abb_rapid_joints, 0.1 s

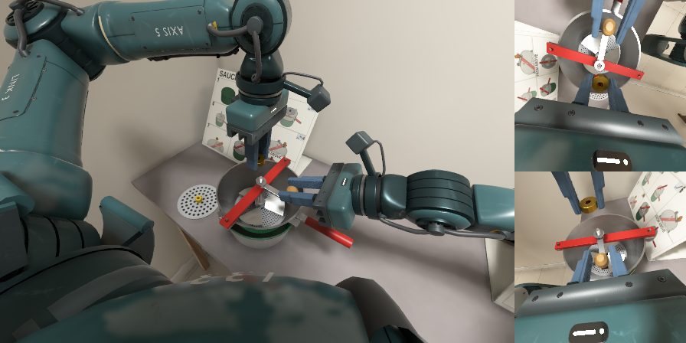R joints 96 34 -103 126 -109 18 19, 341 91 192, 7 88 -47, 100 -7 1, 31. L joints 115 48 -92 122 -67 96 161, 345 166 242, -1 3 -100, -100 8 1, 29. Torso joints 427. Base. Camera 101 38 478, 63 33 -70, 47 -88 0
T_ROB_R: MoveAbsJ [96.0,34.3,-102.9,126.4,-109.3,18.2,19.2], vmax, fine, tool0;
T_ROB_R: g_MoveTo 31.3;
T_ROB_L: MoveAbsJ [115.1,47.6,-92.0,122.2,-66.7,96.5,160.6], vmax, fine, tool0;
T_ROB_L: g_MoveTo 28.7;
Set_torso [427.0];
Set_base [0.0,0.0,0.0];

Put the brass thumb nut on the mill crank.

T_ROB_R: MoveAbsJ [96.0,34.3,-103.0,126.4,-109.2,18.2,19.2], vmax, fine, tool0;
T_ROB_L: MoveAbsJ [113.9,47.8,-92.4,122.9,-68.2,94.9,160.9], vmax, fine, tool0;
T_ROB_L: g_MoveTo 0.2;
Set_base [0.1,0.0,0.0];
